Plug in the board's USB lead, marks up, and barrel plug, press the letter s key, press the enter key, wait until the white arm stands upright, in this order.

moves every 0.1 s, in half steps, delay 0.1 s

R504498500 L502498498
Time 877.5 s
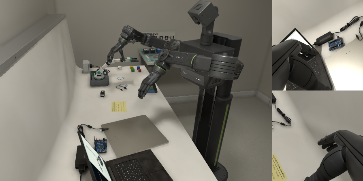C525 R464614595500600500414500450081t513490603i518589604m503589605r489590602l476588586e518598668 L511626500500600500586500551081t513510603i518411604m503410605r489410602l476412586e580573454

Rm500499500
Ri498500500m500484499r500491501l500498501
R502498498i496500500m500463488r500464495l502480506 L504500500
Ri496500500m501454468r502447472l505455497
Rm502466464r502459456l506450473
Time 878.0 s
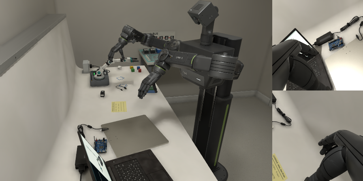C525 R464614595500600500414500450067t513490603i514589604m504551591r490551594l479563591e518598668 L511626500500600500586500551081t513510603i518411604m503410605r489410602l476412586e580573454

Rm501486475r502482464l503470461
Rl502491470
Rm500499495r500500496l500500487
Ri499499500m500500496r500501496
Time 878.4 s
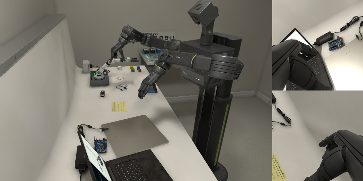C525 R464614595500600500414500450060t513489603i513588604m505537566r491533559l482532552e518598668 L511626500501600500586500551081t513510603i518411604m503410605r489410602l476412586e580573454

R505510511t500506501i499494501
R509526529502498502500t500509499i499489494
R514548554504496504500t500511495i500490491
R519566575505494505500t500513488i501493487
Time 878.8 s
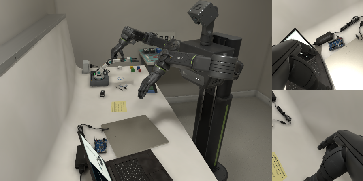C525 R465619599499600501414500449043t513499602i512574601m505537563r491534556l482532551e525591673 L511626500501600500586500551081t513510603i518411604m503410605r489410602l476412586e580573454

R522578589507492505500t500511488i501492490
R523584595507492505500t501511492i501491495
R521588597507492505500t500503499i500497499m500500499l501501499
R521590599507492505500t500512497i501488496m500500497r500500498l501501498
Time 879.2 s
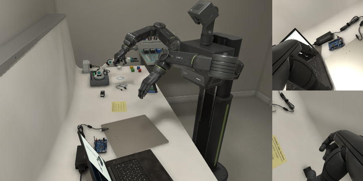C525 R468634615496600505417500445026t514512592i514565592m505537563r492534555l482533550e542577678 L511626500500600500586500551081t513510603i518411604m503410605r489410602l476412586e580573454

R519584593507492505500t500503499i500497499m501500500r500499500l500500499
R520574583507494505500t500509497i501491497m500500499r500500499l500500499e536488506
R517566575505496505500t500498500i499504501m500500501r500500501l500500501e513464489
R517556564505496505500m500500501e477412455
